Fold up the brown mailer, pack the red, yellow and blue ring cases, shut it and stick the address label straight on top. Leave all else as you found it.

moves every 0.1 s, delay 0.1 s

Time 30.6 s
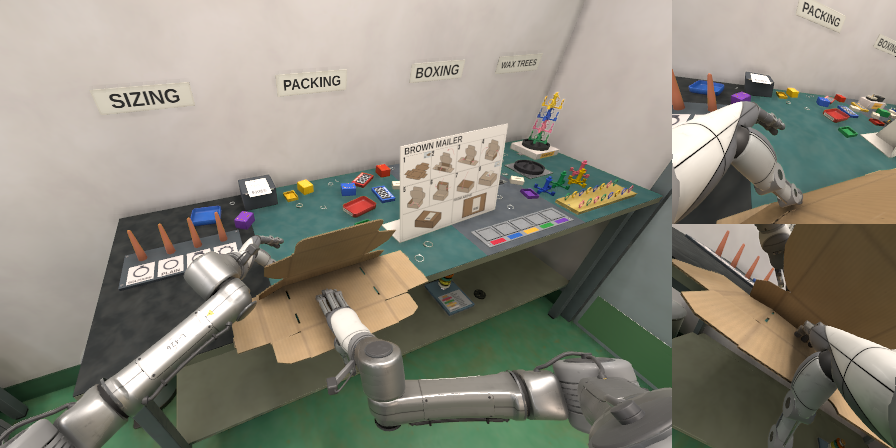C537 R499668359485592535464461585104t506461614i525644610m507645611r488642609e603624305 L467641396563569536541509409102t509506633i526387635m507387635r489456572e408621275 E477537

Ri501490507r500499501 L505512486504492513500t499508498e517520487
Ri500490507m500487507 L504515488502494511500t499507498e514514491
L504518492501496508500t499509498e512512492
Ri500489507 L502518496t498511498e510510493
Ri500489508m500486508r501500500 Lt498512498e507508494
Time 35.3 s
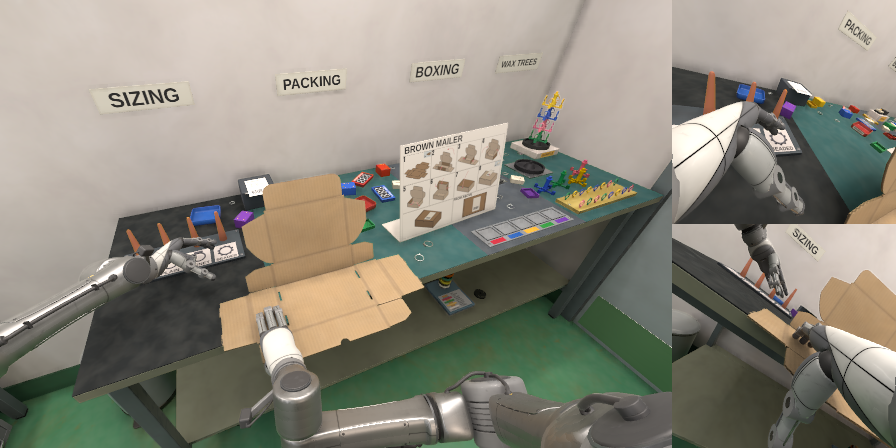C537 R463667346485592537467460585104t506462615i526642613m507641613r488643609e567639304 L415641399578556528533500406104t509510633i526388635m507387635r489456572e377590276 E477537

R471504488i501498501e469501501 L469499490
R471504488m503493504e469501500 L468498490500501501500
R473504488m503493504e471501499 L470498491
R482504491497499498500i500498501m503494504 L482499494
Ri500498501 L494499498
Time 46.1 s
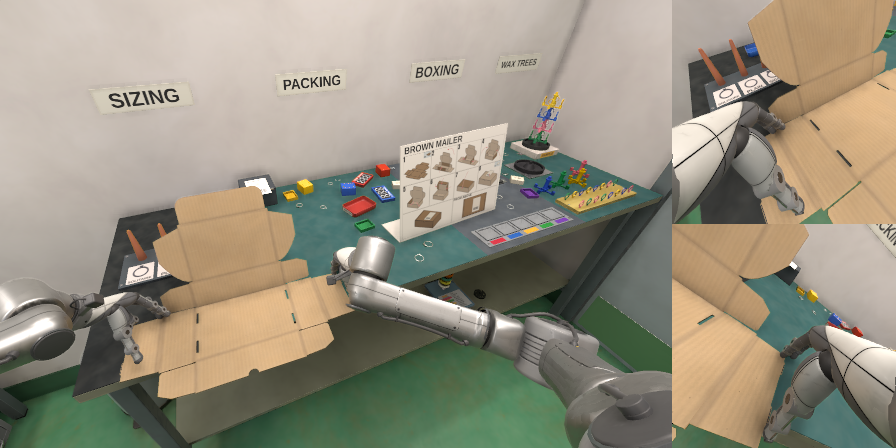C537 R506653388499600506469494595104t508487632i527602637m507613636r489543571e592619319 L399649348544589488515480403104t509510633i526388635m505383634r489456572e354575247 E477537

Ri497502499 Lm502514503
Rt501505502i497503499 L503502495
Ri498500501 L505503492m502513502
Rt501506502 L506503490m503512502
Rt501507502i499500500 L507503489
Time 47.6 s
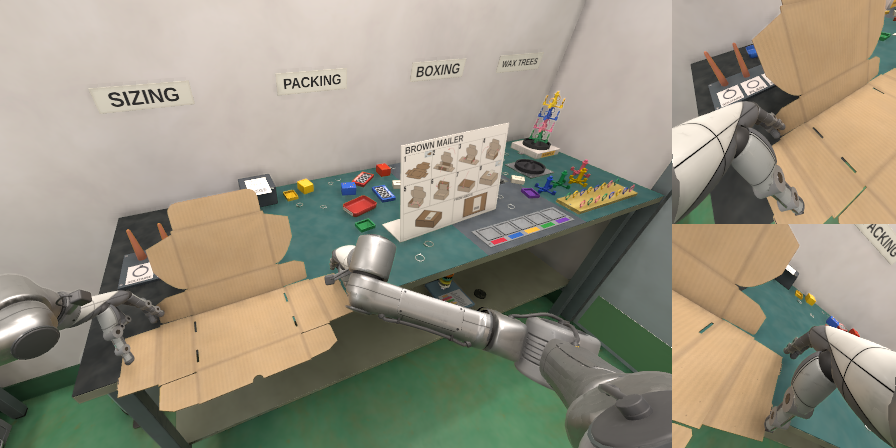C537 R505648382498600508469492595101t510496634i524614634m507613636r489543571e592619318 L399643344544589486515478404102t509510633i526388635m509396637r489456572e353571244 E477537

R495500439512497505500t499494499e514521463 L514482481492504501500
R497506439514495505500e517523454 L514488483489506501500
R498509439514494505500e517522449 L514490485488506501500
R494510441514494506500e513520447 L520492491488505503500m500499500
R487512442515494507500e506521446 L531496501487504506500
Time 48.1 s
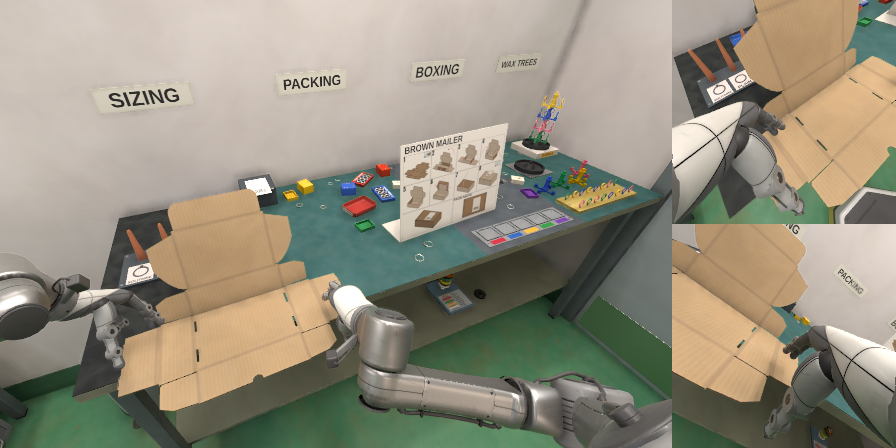C537 R501649354488595530465468588104t509490633i526613635m507613636r489543571e599630299 L405635335541586469508463408104t509510633i526388635m507388636r489456572e352563246 E477537

R480513444515495507500e499521448 L541500512486504509500
R476515447515495507500e494519450 L548503519486504512500
R474518449515495508500e493515454 L551504522487504513500
R474521450515494508500e494511461 L551504523488503512500
R477529454513494507500e494507471 L548506523489502510500
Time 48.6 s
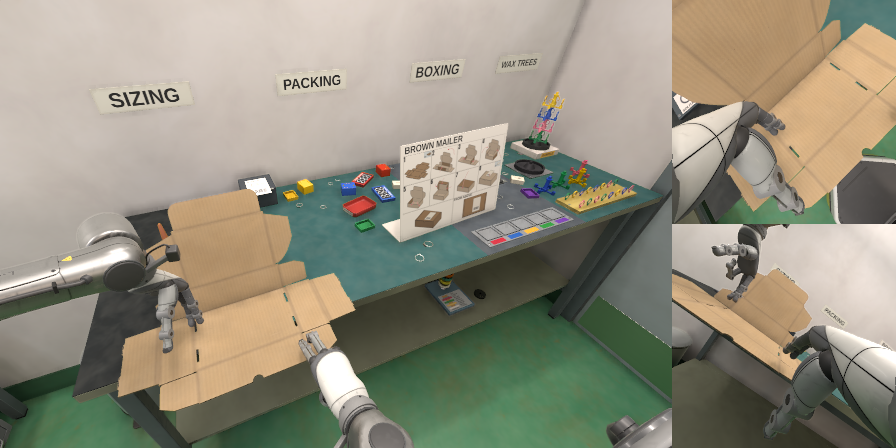C537 R489655327474581553464441572104t509490633i526613635m507613636r489543571e598640272 L427636342523581447511443418104t509510633i526388635m507387636r489456572e365562272 E477537

R481540461510494506500e494505483 L543510523490501509500
R486540476507495504500e493503496 L532513518492501506500
R490528495e493503506 L516515509495500502500
R492513510e493502512 L503515502
R492503517e492502513 L498514499
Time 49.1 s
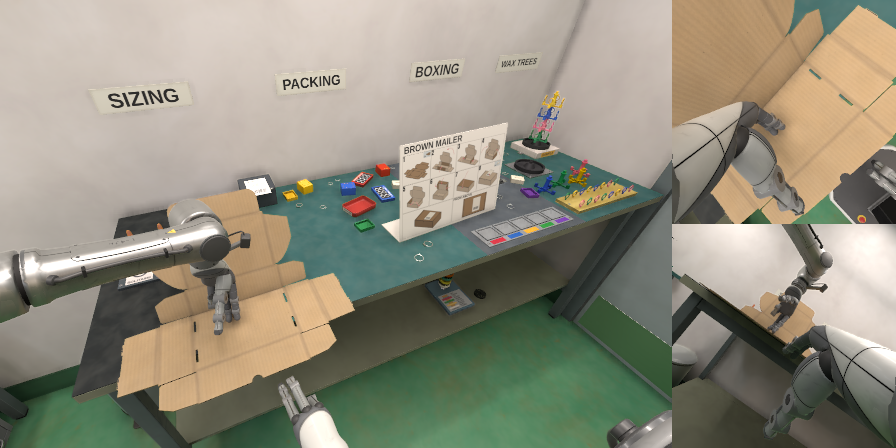C537 R480670316465570562464429561104t509490633i526613635m507613636r489543571e594643264 L442642350514574434516433428104t509510633i526388635m507387636r489456572e387564293 E477537

R492497518e492502512 L499512498
R494492516498500499500e493502510 L500514497i500497499
R495484512497500499500 L500515496i500494498m500495499
R496475510495500497500m499507499 Li501492498m501493499
R496469510493500496500m499512498 Li501490497m501492499
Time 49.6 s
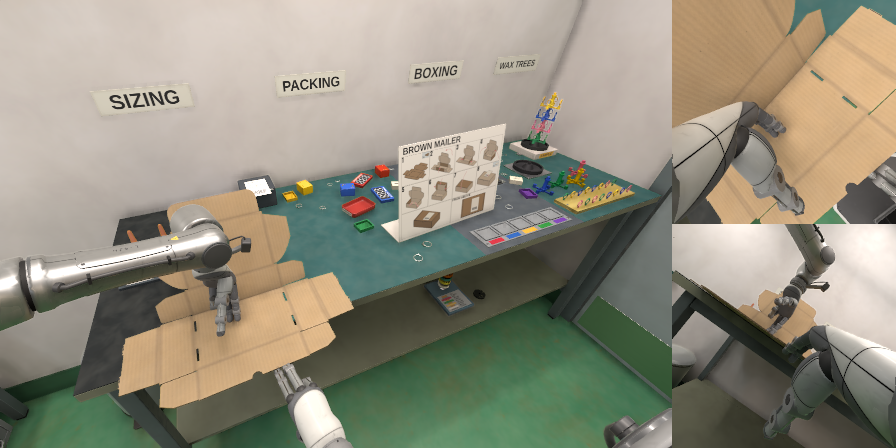C537 R477666324465572560464430562101t509490633i526611635m507602637r489543571e591644270 L441644354514577438517437425101t509510633i524394637m506392636r489456572e387567295 E477537

R494467514491500495500m499515498e489504509 Li502488497m501491499
R492469519491500494500m499517497e483504520 Li502487496m501490499
R491474524491500494500m499515498e479503527 L499513494494501499500i502485495m501489499
R489479527491499494500m500511498e479500532 Li502484494m501488498
R489484530491497495500e481496538 Li503482494m501486498
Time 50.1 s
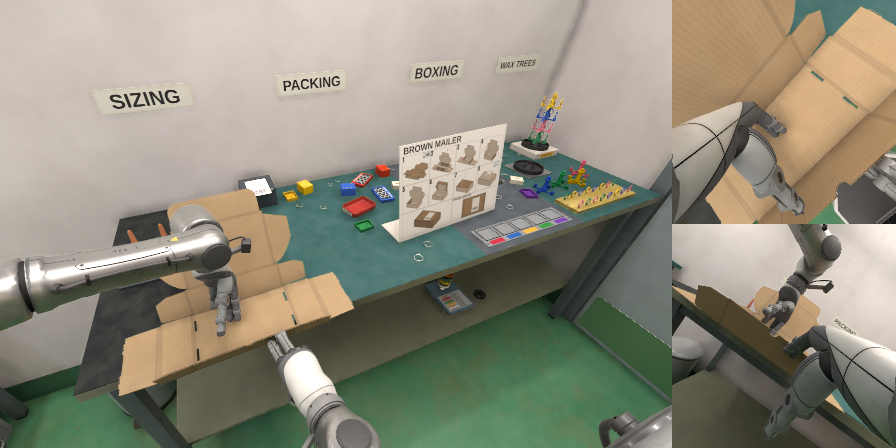C537 R475652331471582550458443570104t509490633i526613635m507613635r489543571e586645276 L442644353514578439517437424100t509510633i525395637m507393636r489456572e388567295 E477537

R489493532492497495500e485494537 Li503481493m501485498
R489502531495498496500e486495531 Li503479492m501484498
R489511528496500497500e488496522 Li503478492m501484498
R490517523496500497500 Li503477491m501483498
R493516516497500498500 Li503477490m501482497
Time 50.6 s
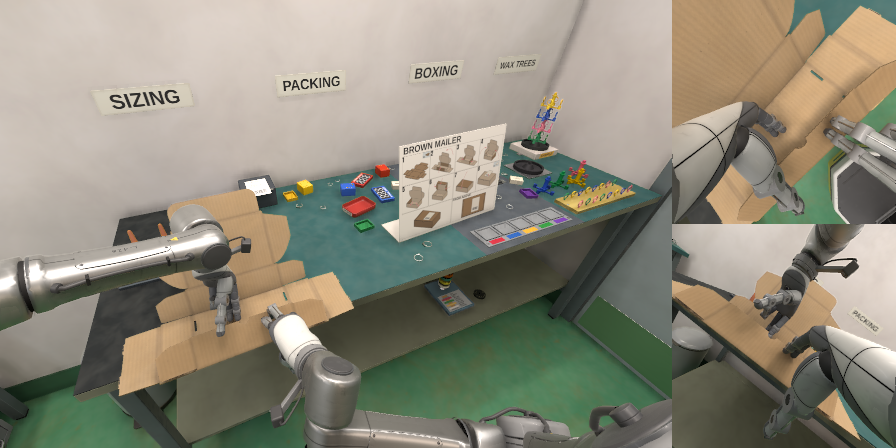C537 R469652345475588539452453575104t509490633i526613635m507613634r489543571e578643292 L441644353514578438517437424102t509510633i525393636m507391635r489456572e387567295 E477537

R497515511 Li503479492
Rm499510501 Lm501484497
Li503483493m500484498
Li503484494
Rm499512501 Li503485494m500484498
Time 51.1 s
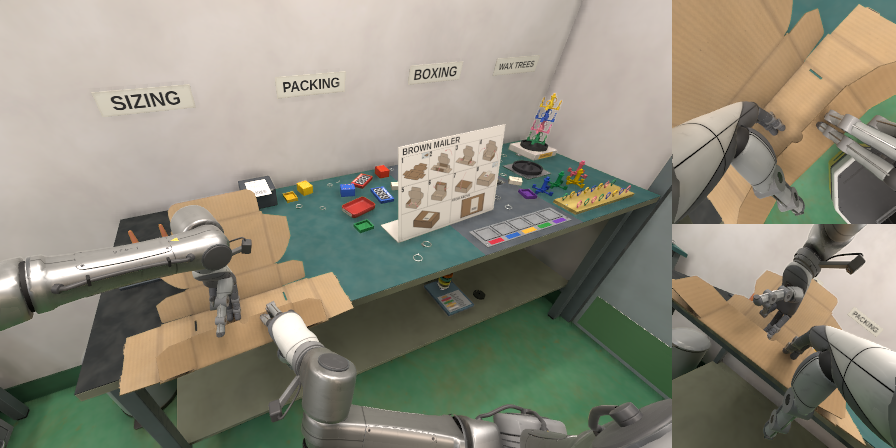C537 R468653348474587541453452574104t509490633i526613635m507610634r489543571e576643294 L441644354513578439517437424104t509510633i525390635m507388634r489456572e387567296 E477537

Li502487495m500483498
Rm499513501 Li502488495
Rm499514501 Li502489496
Li502491498m500482498
Li502493499m500481498
Li502495499
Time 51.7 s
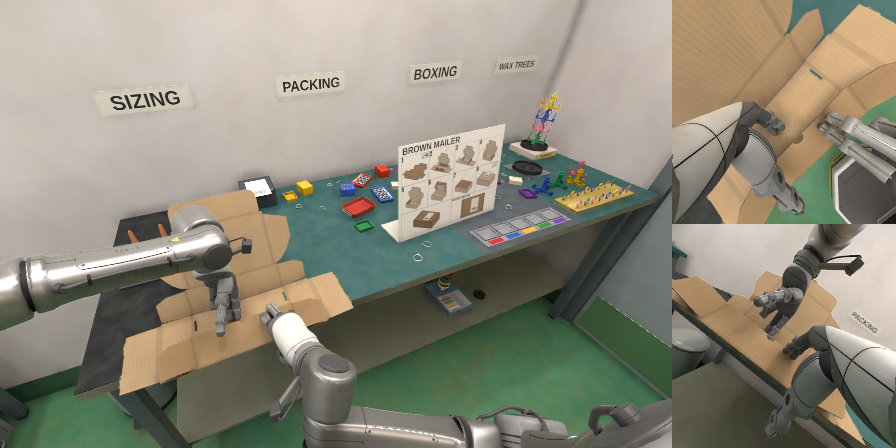C537 R468653348474587542453451573104t509490633i526613635m507610635r489543571e576643294 L441644354513578438517437424104t509510633i525390635m507389635r489456572e387567296 E477537

Rm498515500 Li502493497m500480497
Li502493497
Li502496499
Rm498516499 Li501498500m500478496
Li501500500
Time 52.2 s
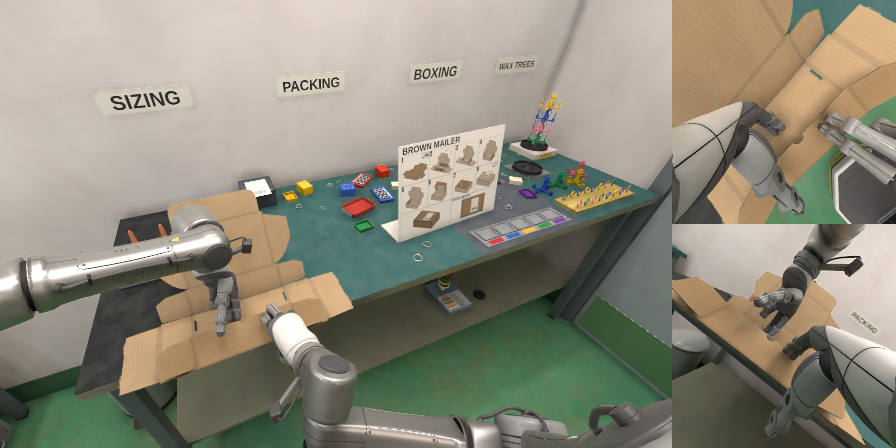C537 R468652347474587542453451573104t509490633i526613635m507610636r489543571e576643293 L441644354513578439517437424104t509510633i525391635m507390635r489456572e387567296 E477537

R498512508m498517498 Li501500500
R501504501495500497500 Li501501500
R506494491497500499500m498518498 Li501502501m500477496
R510488483499498500500 L499514494495500498500i501503501
R513487476501496501500m499510497e519496492 L500514492497500499500i501502501m500473494
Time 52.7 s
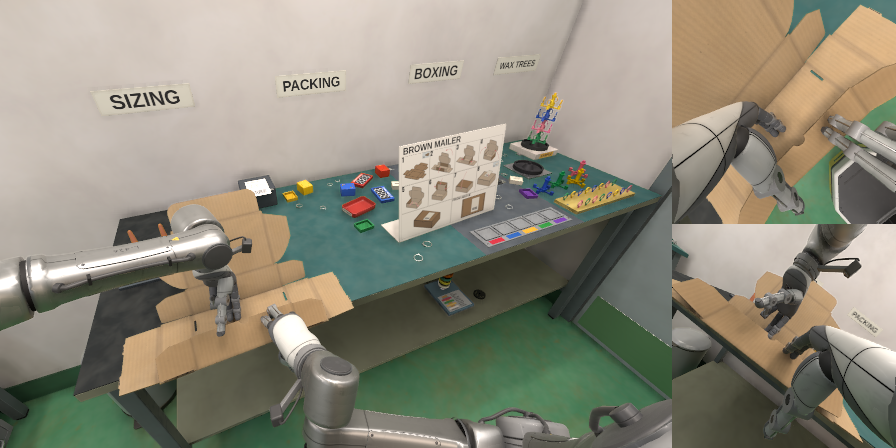C537 R470651344474588541453452574104t509490633i526613635m506618636r489543571e578643291 L441644354513578438517437424101t509510633i525394636m507393636r489456572e388567295 E477537

R512493479500494500500m500500499 L500515488502500501500m500471494
R509497489499492499500m501496500 L501516485508500502500m500470493
R506499497498491498500m501493501 L501518484512500502500i501499500m500470493e483508485
R506500499497491498500m502491501 L500518484512500502500i500494499m500470493e484509485
R512498496497488497500m502489502 L500516487507500500500i499493498m500470492e490509490
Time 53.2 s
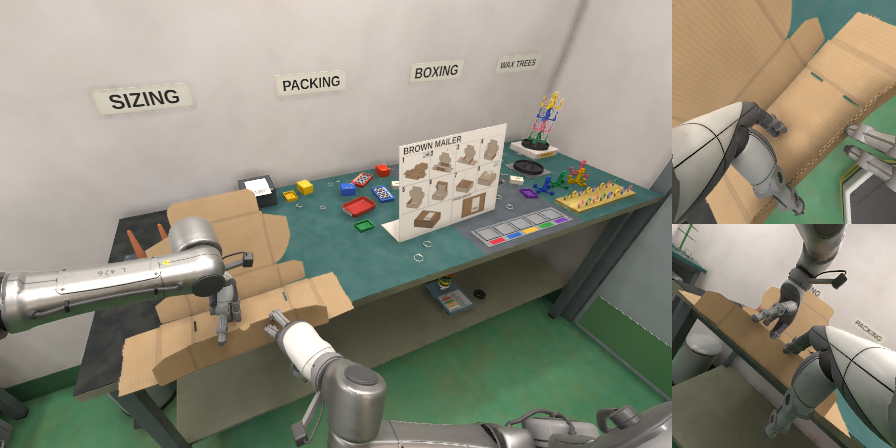C537 R475647337470587538445451567104t509490633i526613635m505626633r489543571e588639291 L442646351510588453520452415101t509510633i526395637m507392636r489456572e382567290 E477537

R522495493497484494500m502486502 L499514492500500499500e496508495
R529492496497482493500m502485503 L499513496496500498500m500473493
R532491503497482492500m500486503 Li500496499
R531487512497482492500m500497501
R531485520496482491500m499502500 Lt500499501m501475495
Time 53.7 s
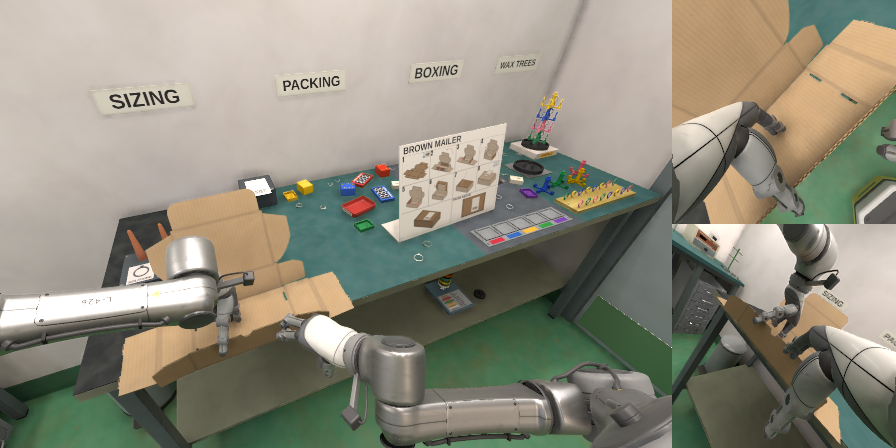C537 R488643335469592525422461549104t509490633i526613635m507609636r489543571e612614307 L443647349508593463520462410104t509511632i525390636m506388634r489456572e378568287 E477537

R531483525496482491500
R531483527496482491500 Lt500498501m501476496
R525488533496483491500
R518494541496483491500 Lt501496501m501476496
R512500546497485491500 Lm502477496
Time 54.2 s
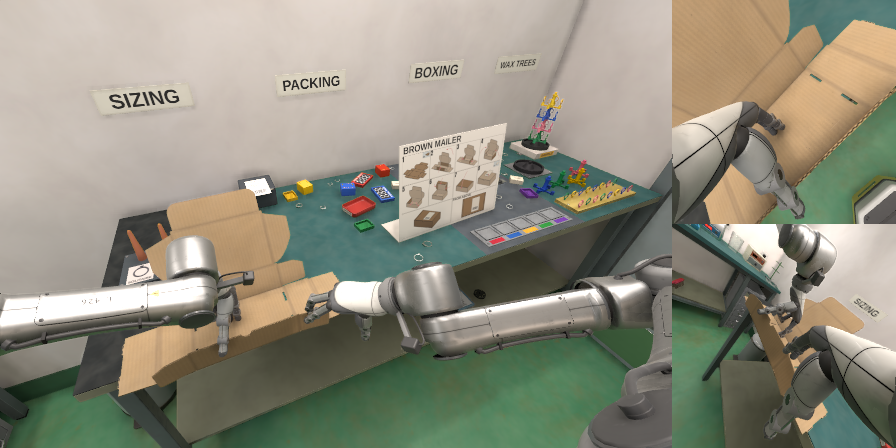C537 R502637347477597513407475526104t509490633i526613635m506612636r489543571e621579322 L442647349508593463521462410104t508512632i525388635m506388634r489456572e378568287 E477537

R507502546497486492500e475443532 Lt501496501
R505504543497487493500 Lm502477496
R504504541498488493500e467466527 L498512496t500497501e502506500
R503503540499488492500e472489521 Lt500497500m502477496
R500504539498487492500
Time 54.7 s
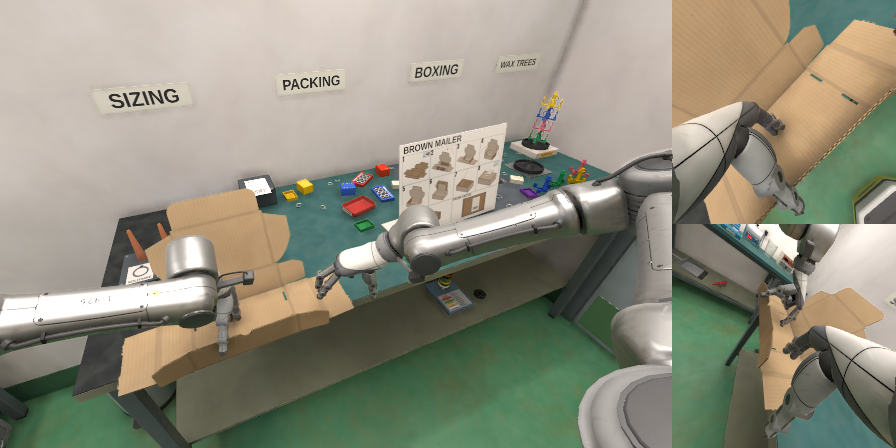C537 R507638369488599504401488502104t509490633i526613635m506612635r489543571e609551337 L442647349508593463521462410104t509510633i525387635m507389634r489456572e378568287 E477537

R494506543497487491500 Lt501497500
R486507549497488489500 Lt500497500m502478496
R478508551497489487500 Lm502478497
R474508551498489486500e425515528 Lm502478497
R473508551499490486500e413514525 Lm502478497
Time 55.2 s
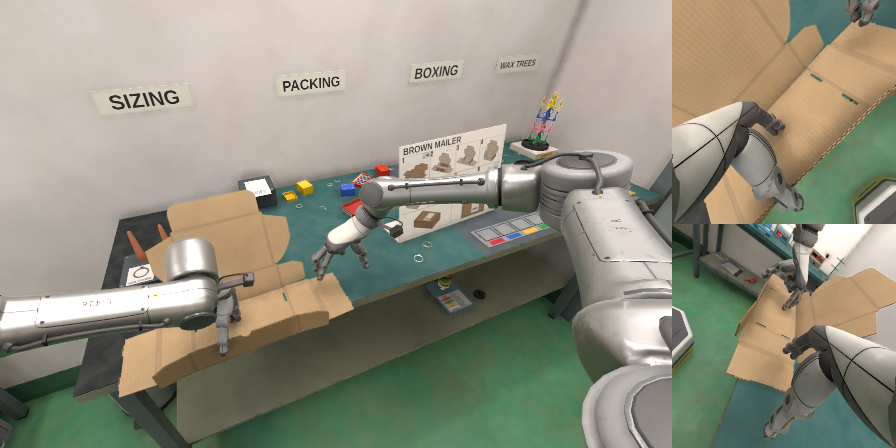C537 R504642392505600498402504480104t509490633i526613635m506612635r489543571e587559350 L442648349507593463521462410102t509506633i525387635m507389634r489456572e378568286 E477537

R471510542499492490500 Lm502478497
R468516518497496500500
R476520496496500508500
R497518484497502508500
R511513476499501506500i500511497
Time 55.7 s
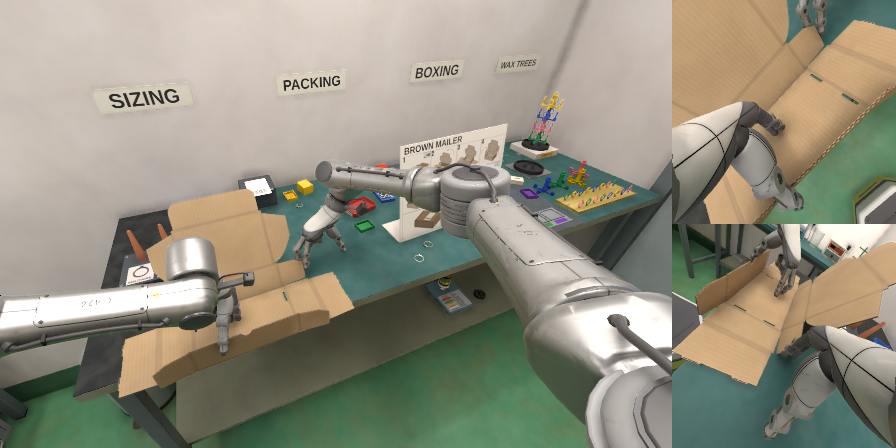C537 R491648407511599493405509469101t509490633i526603637m505612636r489543571e557568355 L443647349508593463521463410101t509506633i525387635m507389635r489456572e379568286 E477537

R514504467500501505500i500514496m503500500e547497493
R511495464502503505500i500508497m503500500e549488492
R502491461506504506500
R493492462510505507500
R486494466514507507500i498500500
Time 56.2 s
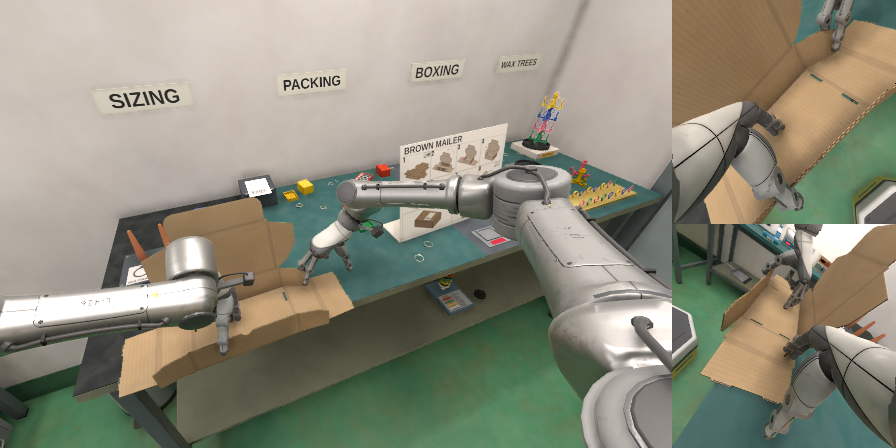C537 R495648389500600498403499475104t509490633i529617633m504611636r489543571e583563350 L443647349507593463521463410102t509506633i525387635m507389635r489456572e378568286 E477537

R480495472515507507500i495497501
R473497475514506506500i494494502m505505498
R468500479511504504500i492491503m506509498
R463503486508502502500i491486505m506512497e489533501
R460506496506501499500i490480507m507515497e476532505
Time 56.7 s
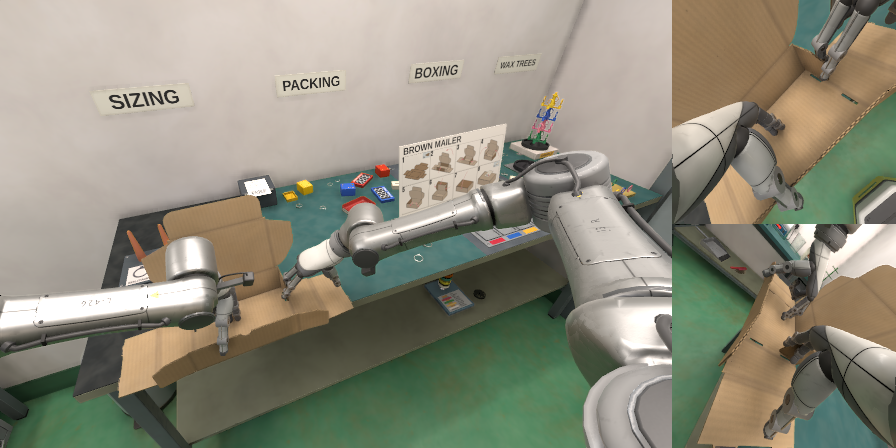C537 R485647379493598519401496486104t509490633i532625629m503603637r489543571e587561350 L442647349507593463521463410102t509506633i525387635m507388635r489456572e378568287 E477537

R465509506503501498500i492483505m505511497e468522508
R470509510500500499500i499498501e469510508
R483507507i503505499e480504505
R493502503500500500500i504507499m500501500e492501502
Rm499499501
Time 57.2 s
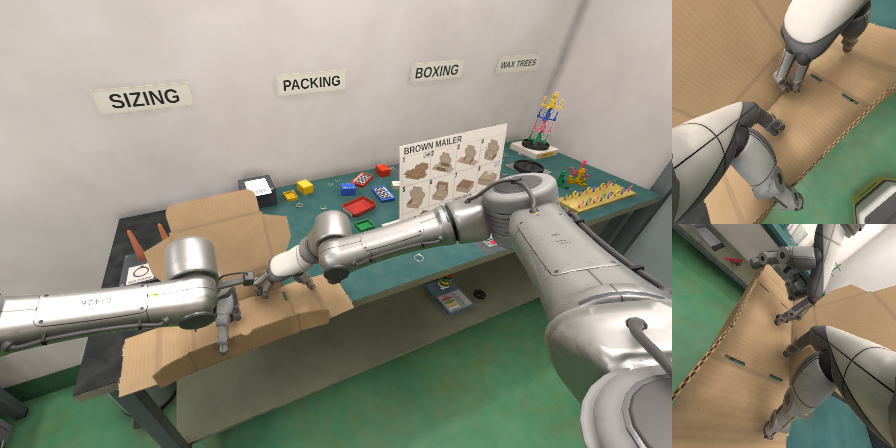C537 R470651380495597522401498486104t509490633i523609636m512618633r489543571e575570352 L443647349507593463521463410102t509506633i525387635m507389635r489456572e379568286 E477537

R500500501m499498502
Rm498497502
Rm497496501
Rm497496501
Rm496497500
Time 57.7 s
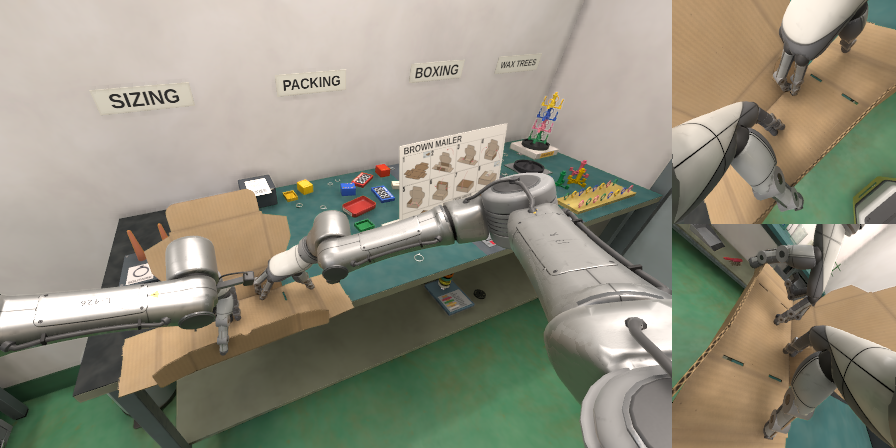C537 R469650380495597522401498486104t509490633i526612635m510616635r489543571e575570352 L443647349507593463521463410102t509506633i525387635m507389635r489456572e378568287 E477537

R500501501m497498500
R500502502m497498500
R500502502
hold
hold
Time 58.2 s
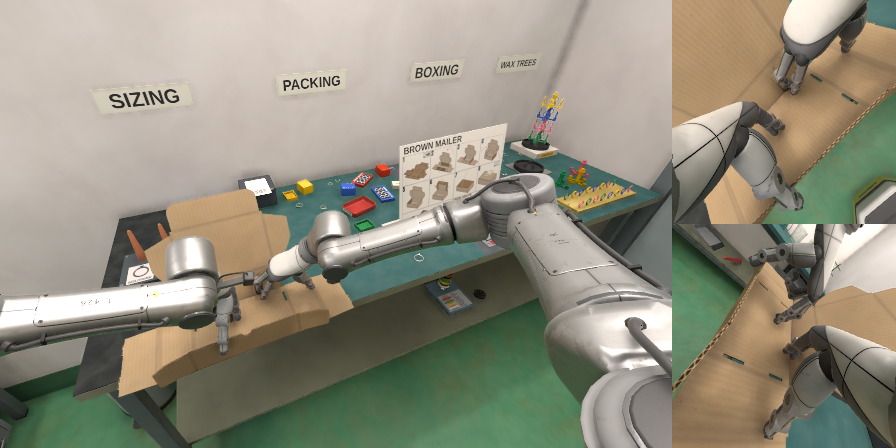C537 R469651381495597522401498486104t509490633i526612635m506612635r489543571e575570353 L443647349507593463521463410102t509506633i525387635m507389635r489456572e378568287 E477537

hold
hold
Rm500500501
hold
Rm500501500
Rm500501500
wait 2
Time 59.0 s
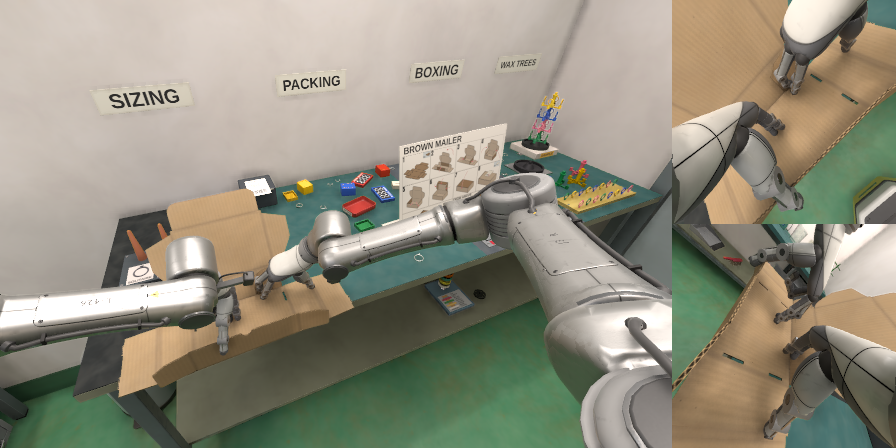C537 R469651381495597522401498486104t509490633i526612635m506612636r489543571e575570353 L443647349507593463521463410102t509506633i525387635m507389635r489456572e378568287 E477537

Rm500501500
R504499499
R522494494500500501500
R539489492499499502500m501501499
R545491500495497501500 Lm502477496
R542496511491495499500m500500499e516472497
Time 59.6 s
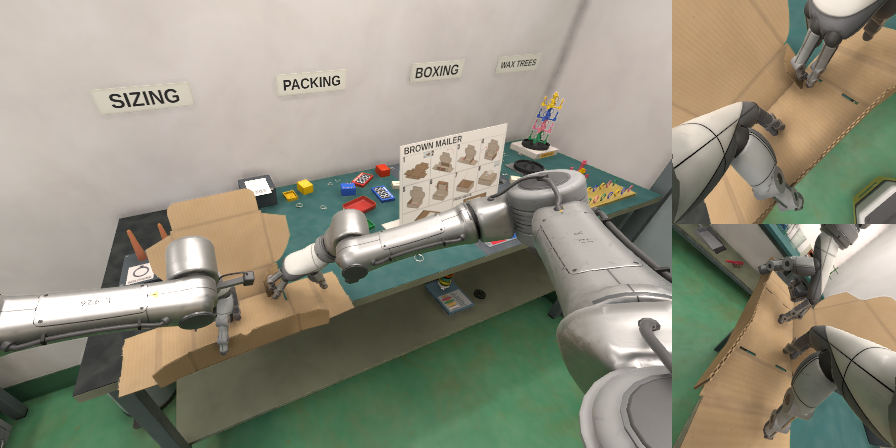C537 R480648379493597522401496485104t509490633i526612635m507613635r489543571e584567350 L443647349507593463521463410102t509506633i525387635m507389635r489456572e378568287 E477537

R532499521487494497500m500499500e502489500
R523500523484493495500e489505504
R519497507490494492500e493497503
R524495486499498488500e506480499
R531494471507501488500e522470492 Lm503477496
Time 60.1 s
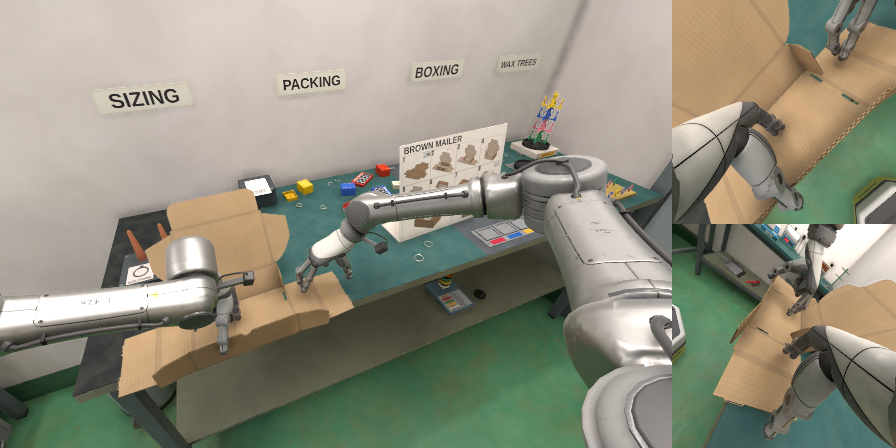C537 R498647383503600505403504476104t509490633i526612635m507612635r489543571e588558349 L443647349507593463521463410101t509506633i525387635m507390635r489456572e379568286 E477537

R536496465510502492500e535476484
R537502464510501500500e542489477
R534507463509499507500
R529514460508497512500
R521515459507495514500
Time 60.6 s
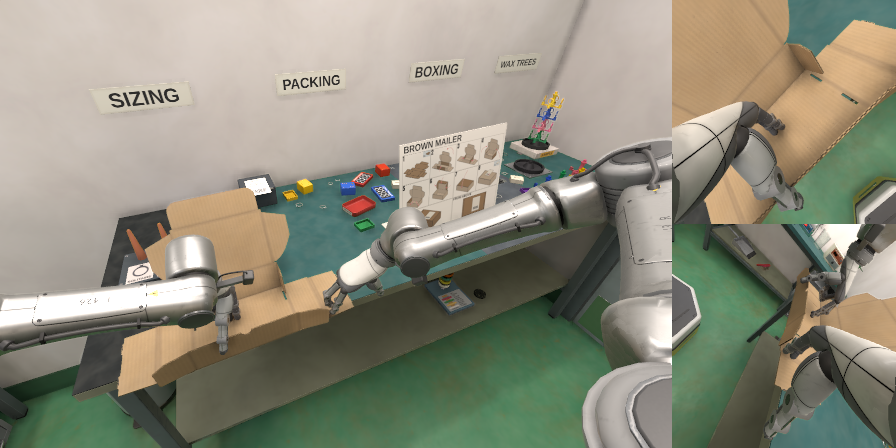C537 R514646367503598521403507478104t509490633i526612635m507612635r489543571e605551340 L442646349507593463521463410102t509506633i525387635m507388635r489456572e378568287 E477537

R503514465505496511500
R482509477
R474506500500499501500
R477503521498499500500
R479500531495500499500 Lm502479497
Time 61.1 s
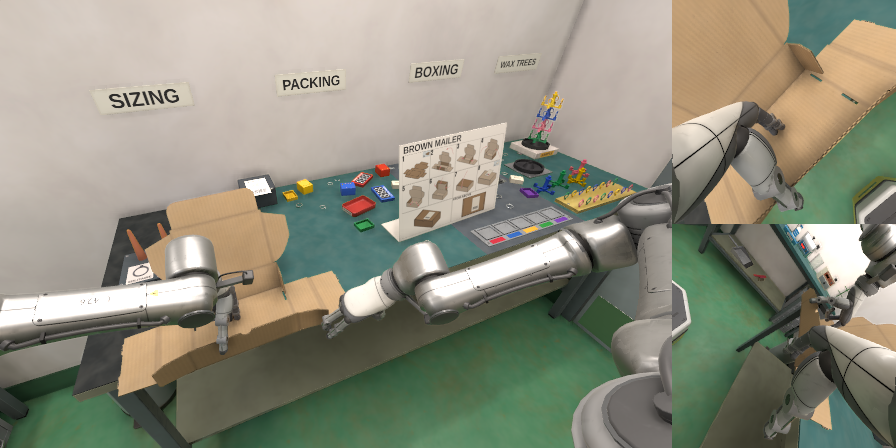C537 R510651357490596526404497474104t509490633i526612635m507612635r489543571e614562332 L442646349507593463521463410102t509506633i525387635m507388635r489456572e378568287 E477537

R476498530492500498500
R472497524488500496500m499501500
R468496518485500495500 Lt500502501
R464495508485500496500 Lt499503501
R463496499487500496500 Lt499504500
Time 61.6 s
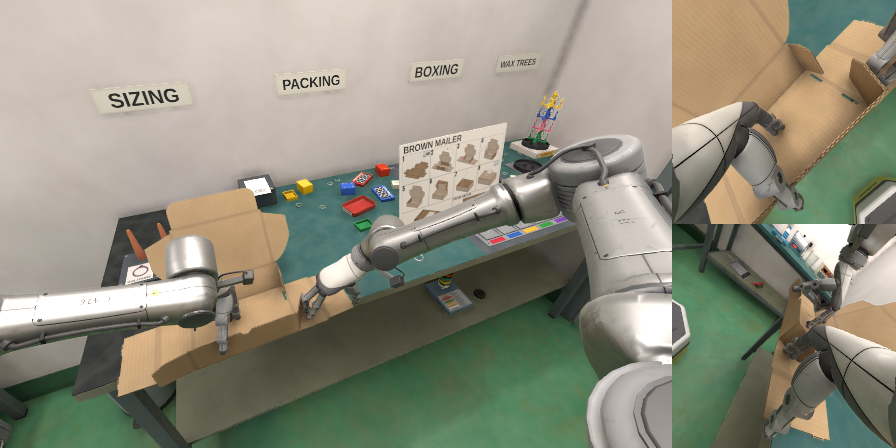C537 R497651369494600507403496474104t509490633i526612635m507612635r489543571e594553347 L442646349507593463521463410103t509508633i525387635m507389635r489456572e378568287 E477537

R465498490490501497500m499502500
R467499483494501498500
R475500479i500503499
R483501479i501503499m501500500e487496504
R492501486i501503499e493497502 Lt500498500m502478496
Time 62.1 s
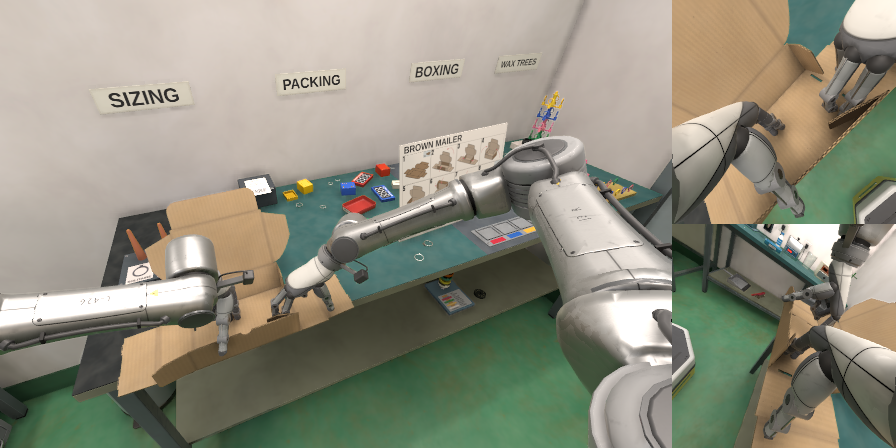C537 R482650361498600494403497476104t509490633i525611635m506613635r489543571e579556353 L443646349507593463521463410104t509511633i525387635m507389635r489456572e379568286 E477537

R497500494e497498501 Lt500498501
Re500502500
Ri502503499 Lt500497501
R499501499500499500500
Ri503503499 Lt501496501
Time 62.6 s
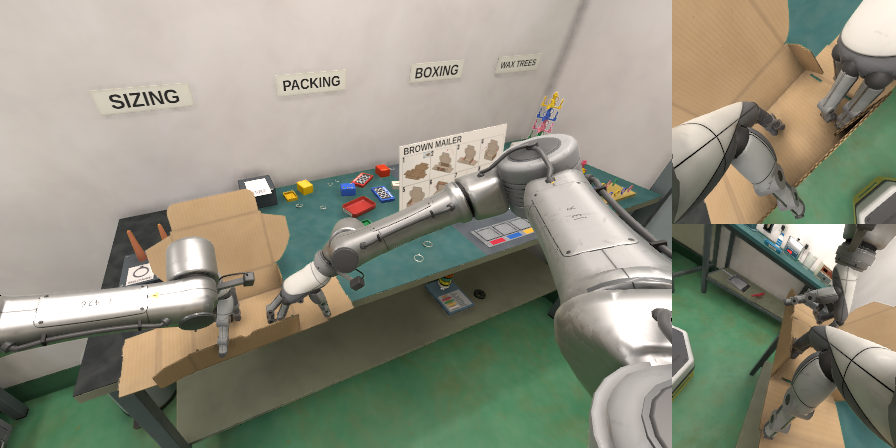C537 R481651359498600495403497476104t509490633i524612635m507613635r489543571e577555353 L443647349507593463521463410104t508512632i525387635m507388635r489456572e378568286 E477537

Lt501495501
R501500500i503504499
R512501512
R527501527502499500500
R541501527508500502500i502501500e531498489
R547502515514500504500i501499500e538487485
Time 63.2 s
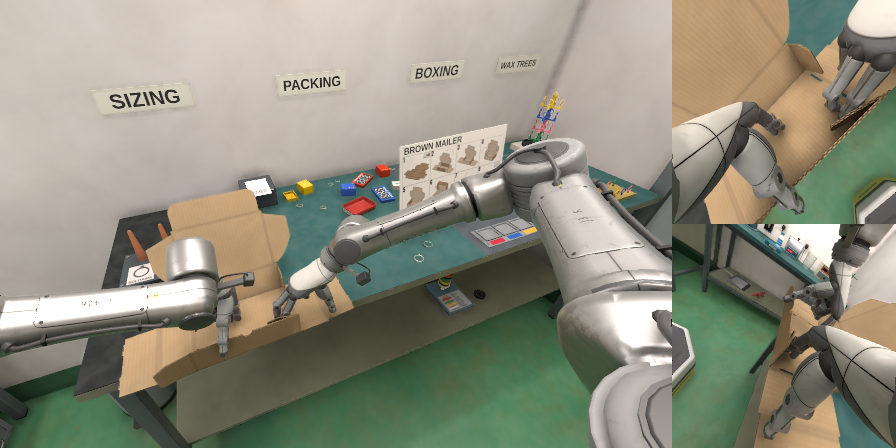C537 R486651364498600495403497475104t509490633i527615634m507613635r489543571e582557352 L443647349508593464521463410104t509509633i525387635m507388635r489456572e379568287 E477537

R537500505511502503500i499497501 Lt500497500
R522496502503505500500i498498501
R508492506494508498500
R500490510487509497500 Lm503480497
R498488512484510496500
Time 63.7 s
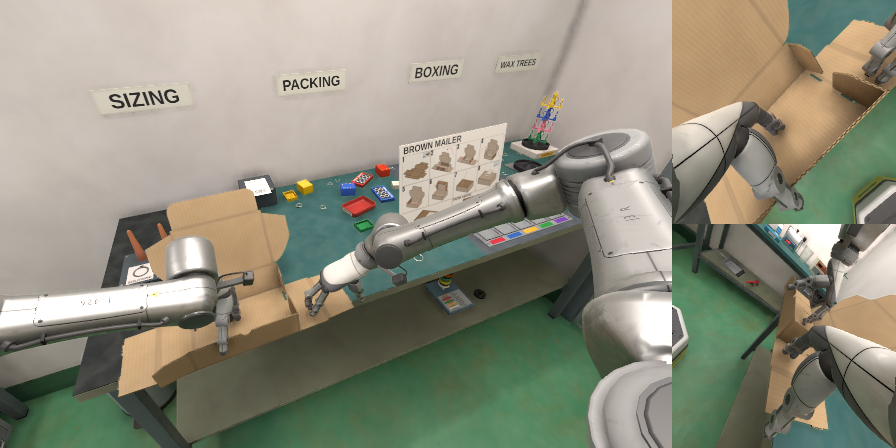C537 R501649369495600506402496482104t509490633i526612635m507613635r489543571e594551347 L442647349507593463521463410103t509506633i525387635m507388634r489456572e378568287 E477537

R497488511483511496500
R496489510484511497500 Lm502480497
R496491509484511498500
R497492510485512500500
R497494510485513501500
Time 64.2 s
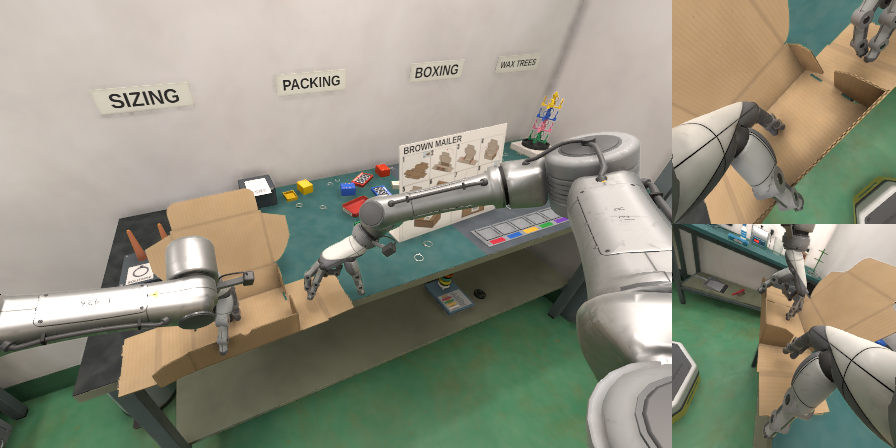C537 R500643374499597477400499502104t509490633i526612635m507613635r489543571e591552348 L442647349507593463521463410102t509506633i525387635m507389635r489456572e378568287 E477537

R496495509485514501500
R495495509486514501500e495506502
R496495508486513501500e495506502
R497495508486513502500e495507502
R496497508486513502500 Lm502480498
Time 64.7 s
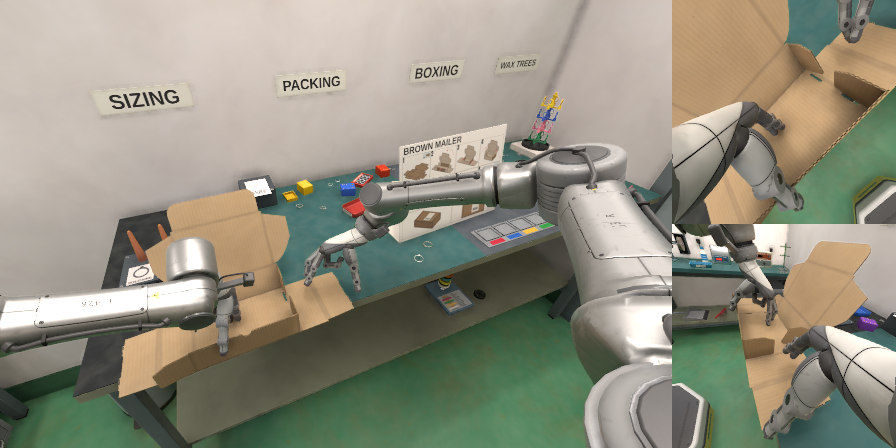C537 R498640377488588454403500526104t509490633i526612635m507613635r489543571e589556349 L443647349507593463521463410102t509506633i525387635m507389635r489456572e378568286 E477537

R495497508486513503500
R494500506486513504500e501519498
R493503504486513506500e505528495
R493505503486513507500e506535493 Lm502480497
R492506502487513508500e507537491
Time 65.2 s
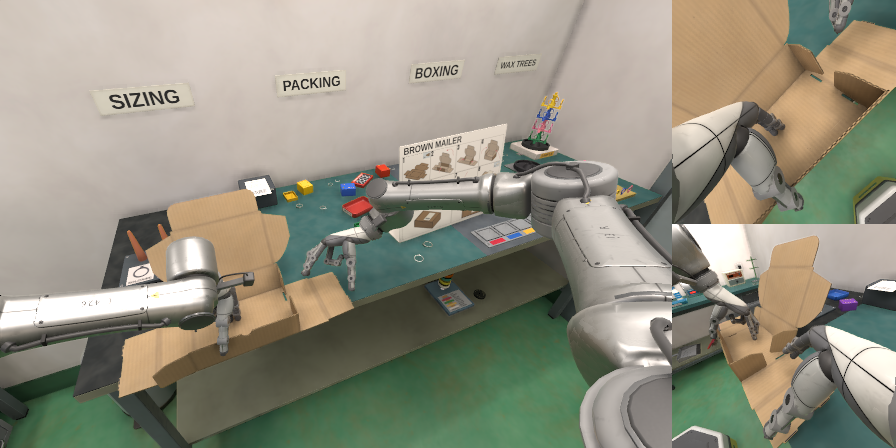C537 R495639380470572438412504547104t509490633i526612635m507613635r489543571e590564348 L443647349507593464521463410102t509506633i525387635m507389635r489456572e378568286 E477537

R492506502487513508500e506536490
R492506502487513508500e505536489
R492506502486512508500e503535488
R491506502486512508500e502532488
R491506502487513508500e503532486
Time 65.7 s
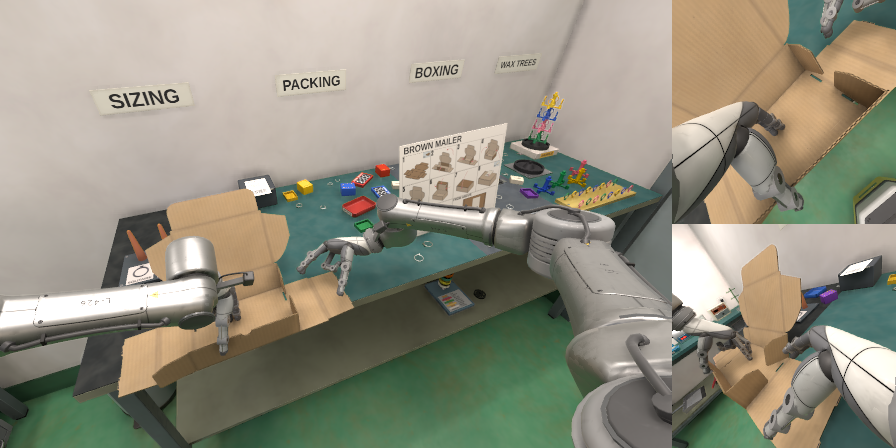C537 R490641381447551432424506565104t509490633i526612635m507613635r489543571e593581343 L442647349507593463521463410102t509506633i525387635m507389635r489456572e378568286 E477537

R491506501487513508500e503534484
R492506501487513508500e502532484 Lm502479497
R492506501487512507500e501529484
R494504501491509505500e500521488
hold
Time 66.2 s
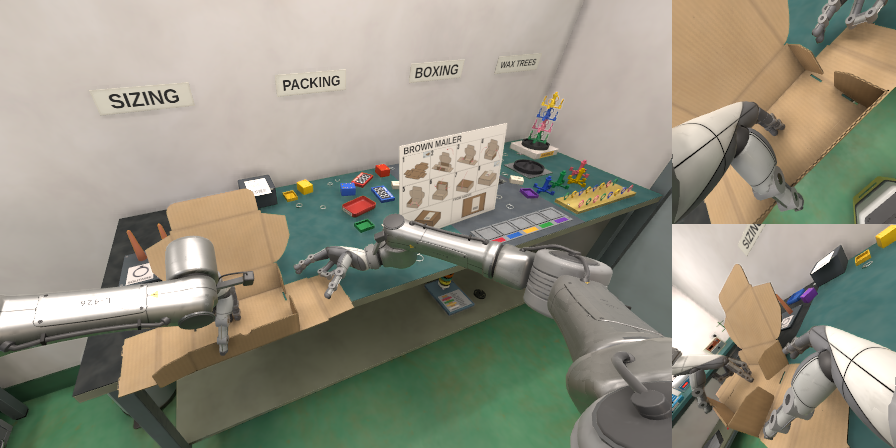C537 R486642382426526437439514578104t509490633i526612635m507613635r489543571e594597335 L442647349507593463521463410102t509506633i525387635m507389635r489456572e378568286 E477537

R498500500499501501500
hold
Lm503479496
hold
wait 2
Rt500499500i500502499
